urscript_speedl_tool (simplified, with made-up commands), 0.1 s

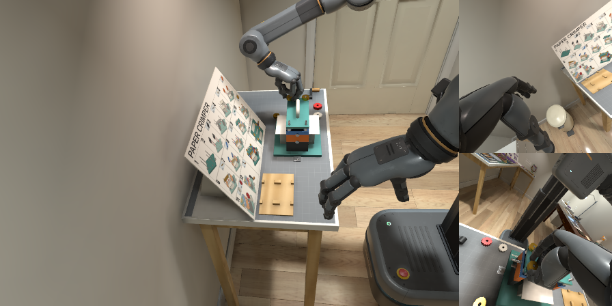R 119 664 945, 7 100 -3, 90 -8 -43, 17, tips 17 28 123, 25 62 124, 6 62 124, -13 40 63. L 160 450 336, 0 100 0, 100 0 -9, 96, tips 17 13 122, 29 -106 123, 6 -107 125, -18 -107 121. Base. Camera 1609, -9 69 72, 99 14 0

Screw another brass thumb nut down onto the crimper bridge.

right: speedl(in_tool([0.000, -0.009, -0.006, 0.02, -0.17, 1.65]), a=5)
right: rq_move(249)
right: set_thumb([0.000, 0.000, 0.000])
right: set_index([0.000, 0.000, 0.000])
right: set_middle([0.000, 0.000, 0.000])
right: set_ring([0.000, 0.000, -0.015])
left: speedl(in_tool([0.000, 0.000, 0.000, 0.00, 0.00, 0.00]), a=5)
left: rq_move(0)
left: set_thumb([0.000, 0.000, 0.000])
left: set_index([0.000, 0.000, 0.000])
left: set_middle([0.000, 0.000, 0.000])
left: set_ring([0.000, 0.000, 0.000])
set_base([0.000, 0.000, 0.00])
